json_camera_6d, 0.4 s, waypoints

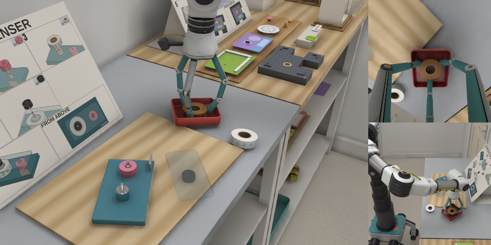R 27 -33 1059, -5 85 53, 36 -47 80, 55, tips 0 -32 199, 31 18 199, -29 17 199. Camera 592, 2 -83 -56
{"arm": {"position": [0.027, -0.033, 1.059], "rotation": [-0.930, -0.231, 0.286, 0.364, -0.474, 0.801], "gripper": 0.055, "thumb": [0.000, -0.032, 0.199], "index": [0.031, 0.018, 0.199], "middle": [-0.029, 0.017, 0.199]}}

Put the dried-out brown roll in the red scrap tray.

{"arm": {"position": [0.026, -0.033, 1.059], "rotation": [-0.930, -0.232, 0.284, 0.363, -0.474, 0.802], "gripper": 0.056, "thumb": [0.000, -0.033, 0.199], "index": [0.032, 0.018, 0.199], "middle": [-0.030, 0.017, 0.199]}}
